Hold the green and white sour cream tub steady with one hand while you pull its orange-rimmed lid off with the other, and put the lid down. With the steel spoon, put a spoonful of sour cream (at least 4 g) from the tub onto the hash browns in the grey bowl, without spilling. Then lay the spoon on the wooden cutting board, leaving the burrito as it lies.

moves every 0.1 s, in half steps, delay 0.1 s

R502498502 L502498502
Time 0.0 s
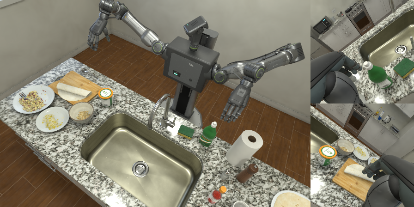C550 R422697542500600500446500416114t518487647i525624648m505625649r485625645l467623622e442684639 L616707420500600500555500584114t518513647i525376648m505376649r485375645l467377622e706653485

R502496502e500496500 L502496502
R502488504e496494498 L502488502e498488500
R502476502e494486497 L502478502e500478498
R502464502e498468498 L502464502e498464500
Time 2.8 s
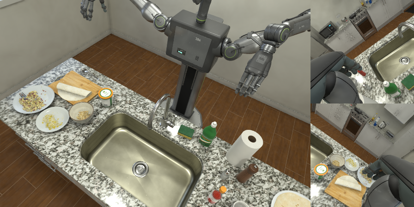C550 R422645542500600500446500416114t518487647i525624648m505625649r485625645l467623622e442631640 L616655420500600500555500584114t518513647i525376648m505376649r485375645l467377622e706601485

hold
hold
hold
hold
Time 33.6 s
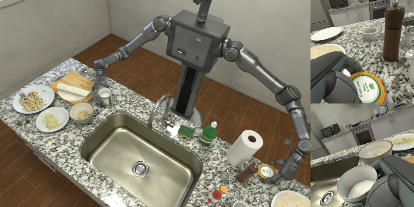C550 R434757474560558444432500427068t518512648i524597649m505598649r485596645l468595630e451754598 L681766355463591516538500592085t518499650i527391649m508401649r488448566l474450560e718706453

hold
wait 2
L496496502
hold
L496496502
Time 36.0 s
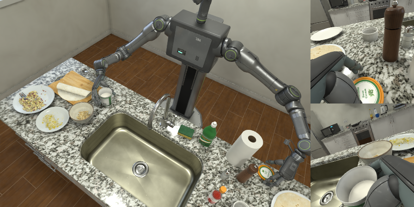C550 R434757474560558444432500427109t518492648i525619649m504619649r485619645l467618625e451754598 L680766355463591516538500592114t517513647i528378649m508376649r488452578l475454570e718706453

R498498504
L498494504t500499500
L498494504
R497496506 L498492504
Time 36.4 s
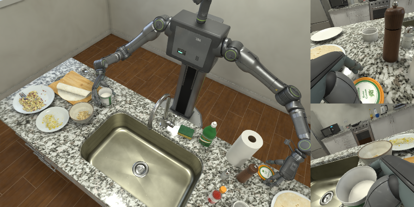C550 R434757474560558444432500427109t518492648i525619649m504619649r485619645l467618625e451753598 L680766355463591516538500592114t518512647i528378649m508376649r488452578l475454571e718706453

R491488511 L498482504
R478474522 L498462504
R465460534 L500440504498502500500
R456448542 L500424504
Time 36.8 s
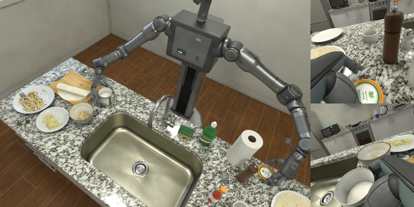C550 R431754476560558444432500427109t518492648i525619649m504619649r485619645l467618625e450752600 L680762355463591516538500592114t518512647i528378649m508376649r488452578l475454571e719704454

R456446544 L500424504
R461452538 L498434504
R472466527 L498454502
L498474502
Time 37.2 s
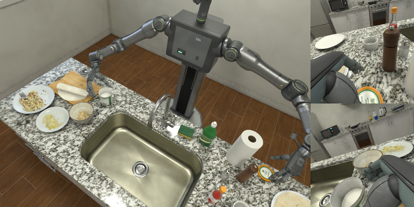C550 R424746482560558444432500427109t518492648i525619649m504619649r485619645l467618625e442742607 L680750355463592515539501592114t518512647i528378649m508376649r488452578l475454571e722695454

hold
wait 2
L500496504
Ri499501500m500492499r500499500
Rt500498500i497503500m500467492r500478498l501491504
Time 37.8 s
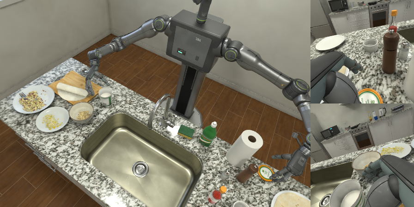C550 R423744483560558444432500427109t518492648i525619649m504619649r485619645l467618625e441740608 L680748355463592515539500592114t518512647i528378649m508376649r488452578l475454571e722693454

Rt500496499i495504499m502441467r501443479l504461504
Rt500496499i495504499m503446449r503435450l508432481
Rt500497499m505471455r502459443l507440448
Rm502492478r502486458l504472446
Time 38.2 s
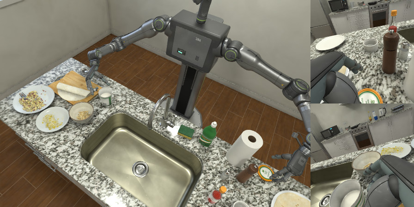C550 R423744483560558444432500427085t518489647i520624648m506560616r486561622l471574627e441740609 L680748355463592515539500592114t518512647i528378649m508376649r488452578l475454571e722693454

Rm500497492l500498469
Rm500500494r501499494l500501492
Rr500500498l501500498
Rl501500498
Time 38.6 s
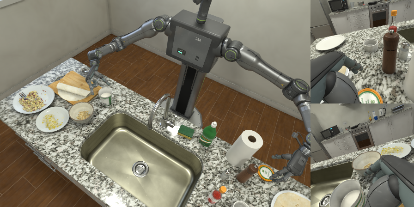C550 R423744483560558444432500427082t518487647i519622648m508551591r488547580l474546574e441740609 L680748355463592515539500592114t518512647i528378649m508376649r488452578l475454571e722693454

hold
Rl500500498
Rl500501499
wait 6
R491496527505498508500t500506501i499498500
R483492554512496515500t500510501i499495501
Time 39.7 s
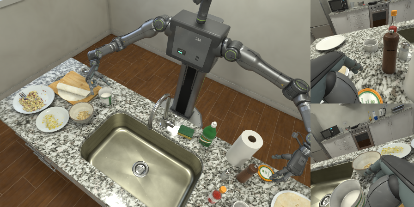C550 R423744483560558444432500427082t518488647i519622648m508552589r488548579l475547571e441740608 L680748355463592515539500592114t518512647i528378649m508376649r488452578l475454571e722693454

R476492581520494522500t500512501i499493500
R473494597527492526500t500511500i500494499
R473498599529492529500t500510500i500494499
R475504597531492531500t500510500i500493500
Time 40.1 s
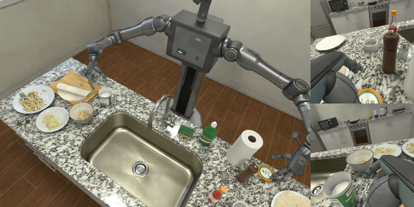C550 R419744497553571454434500424062t518502648i518611649m508552589r488548579l475547571e437730618 L680748355463592515539500592114t518512647i528378649m508376649r488452578l475454571e722693454

R479508590531490531500t500509497i500491500
R478510589533490529500t500511489i500490495
R478512585533488529500t501511484i500491492
R474512583533488527500t501507486i500492487
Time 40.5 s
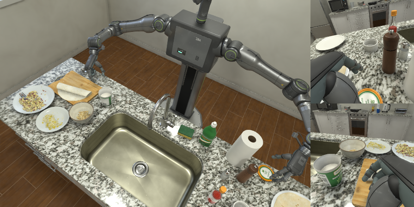C550 R415746513541587471438503421041t518517641i518599647m508552589r488548579l475547571e434716629 L680748355463592515539500592114t518512647i528378649m508376649r488452578l475454571e722693454

R470514581533488527500t501506490i501492485
R464518580533488527500t501507495i502491489
R457526579535488529500t501507497i502491494
R453534577533490529500t500503499i501492498
